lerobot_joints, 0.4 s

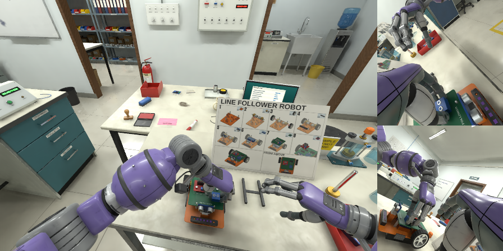R joints -16 22 40 121 112 -65 -74, 309 -284 137, 49 46 -74, 54 51 67, 80, tips 15 -1 125, 24 94 126, 6 94 125, -10 40 66. L joints 66 7 -63 93 64 -76 -40, 377 -142 79, 7 1 -100, 29 96 3, 21, tips 14 -29 124, 24 -65 125, 6 -65 125, -10 -43 56. Torso joints 477. Base. Camera 148 -14 560, 78 -13 -61, -16 -99 0
{"right_j1.pos": -15.9, "right_j2.pos": 22.4, "right_j3.pos": 40.0, "right_j4.pos": 121.0, "right_j5.pos": 111.7, "right_j6.pos": -64.9, "right_j7.pos": -73.8, "right_grip.pos": 83, "right_thumb_x.pos": 14.8, "right_thumb_y.pos": -0.9, "right_thumb_z.pos": 124.7, "right_index_x.pos": 24.2, "right_index_y.pos": 94.0, "right_index_z.pos": 125.9, "right_middle_x.pos": 6.4, "right_middle_y.pos": 93.9, "right_middle_z.pos": 124.8, "right_ring_x.pos": -9.7, "right_ring_y.pos": 40.4, "right_ring_z.pos": 65.7, "left_j1.pos": 65.6, "left_j2.pos": 7.2, "left_j3.pos": -62.8, "left_j4.pos": 92.6, "left_j5.pos": 64.2, "left_j6.pos": -76.3, "left_j7.pos": -40.1, "left_grip.pos": 22, "left_thumb_x.pos": 14.1, "left_thumb_y.pos": -29.4, "left_thumb_z.pos": 124.1, "left_index_x.pos": 23.9, "left_index_y.pos": -64.9, "left_index_z.pos": 124.9, "left_middle_x.pos": 5.9, "left_middle_y.pos": -65.4, "left_middle_z.pos": 124.6, "left_ring_x.pos": -10.4, "left_ring_y.pos": -42.8, "left_ring_z.pos": 55.6, "t1.pos": 477.1, "forward.pos": 0.0, "left.pos": 0.0, "turn_left.pos": 0.0}

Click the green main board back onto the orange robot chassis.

{"right_j1.pos": -15.9, "right_j2.pos": 22.4, "right_j3.pos": 40.0, "right_j4.pos": 120.9, "right_j5.pos": 111.7, "right_j6.pos": -64.9, "right_j7.pos": -73.9, "right_grip.pos": 83, "right_thumb_x.pos": 15.2, "right_thumb_y.pos": -0.3, "right_thumb_z.pos": 124.7, "right_index_x.pos": 24.1, "right_index_y.pos": 93.2, "right_index_z.pos": 125.9, "right_middle_x.pos": 6.3, "right_middle_y.pos": 93.3, "right_middle_z.pos": 124.8, "right_ring_x.pos": -9.7, "right_ring_y.pos": 40.4, "right_ring_z.pos": 65.6, "left_j1.pos": 65.6, "left_j2.pos": 7.1, "left_j3.pos": -62.8, "left_j4.pos": 92.6, "left_j5.pos": 64.0, "left_j6.pos": -76.2, "left_j7.pos": -40.1, "left_grip.pos": 28, "left_thumb_x.pos": 14.1, "left_thumb_y.pos": -25.6, "left_thumb_z.pos": 124.5, "left_index_x.pos": 24.2, "left_index_y.pos": -68.5, "left_index_z.pos": 125.0, "left_middle_x.pos": 6.1, "left_middle_y.pos": -69.1, "left_middle_z.pos": 124.9, "left_ring_x.pos": -10.6, "left_ring_y.pos": -42.0, "left_ring_z.pos": 56.3, "t1.pos": 477.3, "forward.pos": 0.0, "left.pos": 0.2, "turn_left.pos": 0.0}
